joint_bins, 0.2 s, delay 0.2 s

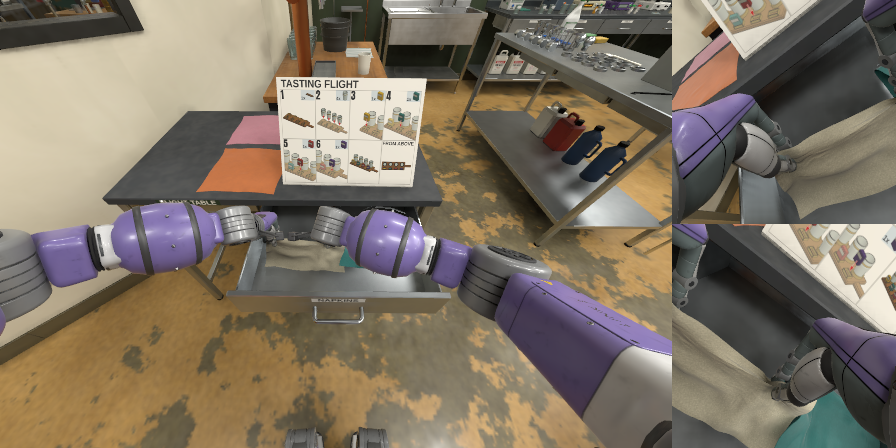R joints 75 14 -78 82 17 -72 73, 545 25 789, 0 0 -100, 100 0 0, 0, tips 14 35 126, 22 48 125, 4 50 125, -12 47 122. L joints 86 46 -95 95 29 -50 75, 548 183 789, 0 -1 -100, -100 1 0, 0, tips 16 -40 125, 22 -53 126, 4 -49 127, -13 -47 122. Torso joints 450. Base. Head 0 50. Camera 155 0 1331, 64 0 -77, 0 -100 0

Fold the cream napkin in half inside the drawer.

128 132 130 145 129 115 130 0 128 128 128 128 128 128 128 128 128 128 128 128 130 136 130 145 129 118 130 0 128 128 128 128 128 128 128 128 128 128 128 128 128 128 128 128 128 128
